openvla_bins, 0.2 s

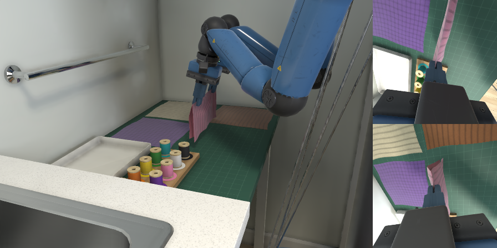R 94 -129 1139, -20 88 42, 91 32 -25, 2. L 35 -73 995, -21 89 42, 91 33 -24, 2. Base. Camera 437, -3 -94 -35

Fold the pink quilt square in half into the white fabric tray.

112 125 132 129 127 131 0 111 124 132 129 127 131 1 128 128 128
